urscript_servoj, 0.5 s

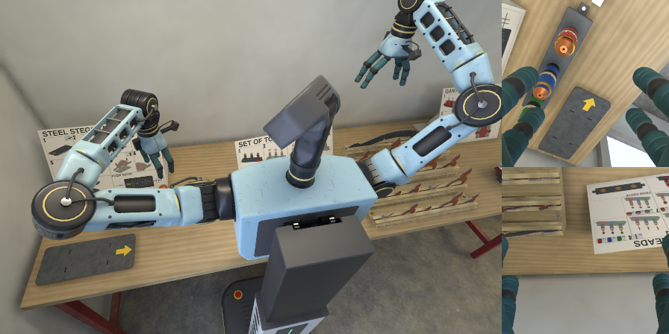R joints 7 140 24 86 144 -115 -73, 328 -342 532, 0 0 -100, 0 100 0, 112, tips 19 -66 131, 19 66 131, -19 66 131, -19 -66 131. L joints 40 120 -18 132 -56 93 -122, 289 359 312, 0 0 -100, -86 -51 0, 70, tips 19 43 131, 19 -43 131, -19 -42 131, -19 42 131. Torso joints 777. Base. Camera -313 217 922, 66 -17 -74, -20 -98 5
servoj([0.1272, 2.4371, 0.4196, 1.5058, 2.5103, -2.0113, -1.2706]) # right
rq_move(0) # right
set_thumb([0.019, -0.066, 0.131]) # right
set_index([0.019, 0.066, 0.131]) # right
set_middle([-0.019, 0.066, 0.131]) # right
set_ring([-0.019, -0.066, 0.131]) # right
servoj([0.6931, 2.1007, -0.3082, 2.2973, -0.9752, 1.6146, -2.1344]) # left
rq_move(96) # left
set_thumb([0.019, 0.043, 0.131]) # left
set_index([0.019, -0.043, 0.131]) # left
set_middle([-0.019, -0.042, 0.131]) # left
set_ring([-0.019, 0.042, 0.131]) # left
set_torso([0.777])
set_base([0.000, 0.000, 0.0000])

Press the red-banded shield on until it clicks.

halt
